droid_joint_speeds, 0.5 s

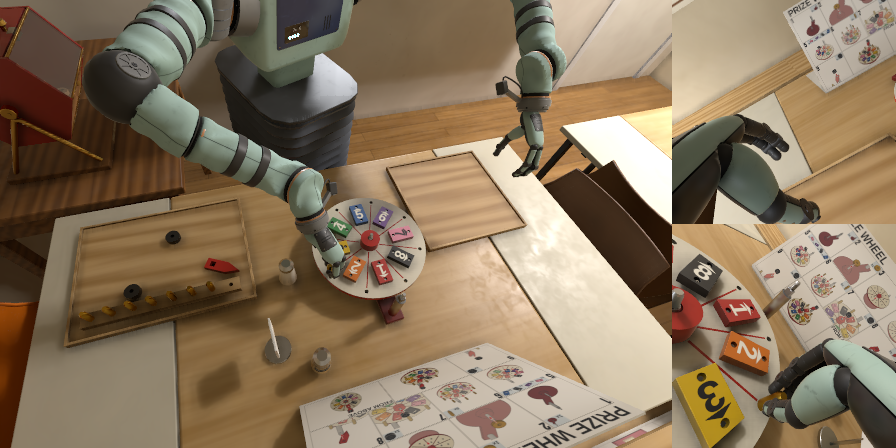R joints 89 68 -109 106 49 -51 109, 546 -267 82, 2 -1 -100, 100 -6 2, 5, tips 13 29 105, 18 47 105, 3 46 106. L joints 95 64 -98 86 -88 32 -158, 622 192 192, -7 -29 -96, -97 26 -1, 57, tips 13 -4 104, 18 -74 105, 4 -74 105. Torso joints 219. Base. Camera 765 -479 706, -40 39 -83, 62 78 7

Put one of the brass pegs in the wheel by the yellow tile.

[0.00, 0.00, 0.00, 0.00, 0.00, 0.00, 0.00, 0.85, -0.001, -0.023, 0.005, 0.003, 0.018, 0.004, -0.001, 0.018, 0.005, 0.00, 0.00, 0.00, 0.00, 0.00, 0.00, 0.00, 0.28, 0.000, 0.000, 0.000, 0.000, 0.000, 0.000, 0.000, 0.000, 0.000, 0.000, 0.000, 0.000, 0.000]
